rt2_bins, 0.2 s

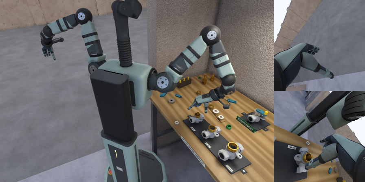R 149 -378 115, -1 21 -98, -32 93 20, 60, tips 13 -11 103, 13 86 105, 5 37 63, -8 34 55. L 75 629 320, 0 3 -100, -31 -95 -3, 81, tips 13 10 103, 18 -89 104, 3 -89 105, -11 -90 102. Base. Camera -659 -465 810, 70 41 -58, 46 -89 -7

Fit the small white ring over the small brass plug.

0 128 128 131 128 128 128 65 128 128 128 128 128 128 128 128 128 128 128 128 128 128 128 128 128 128 0 128 128 128 128 128 128 128 128 128 128 128 128 128 128 128
